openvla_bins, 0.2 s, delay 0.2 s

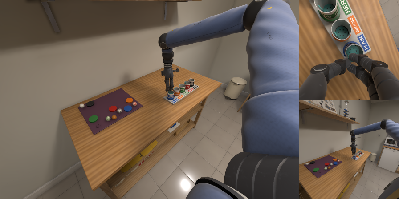R 149 -89 924, 10 81 57, 15 56 -82, 0, tips 0 -6 176, 15 8 178, -15 6 177. Base. Head -24 40. Camera 627, 0 -76 -64

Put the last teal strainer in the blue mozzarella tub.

128 128 128 128 128 128 0 128 128 128 128 128 128 128 128 128 128 128 128 128 128
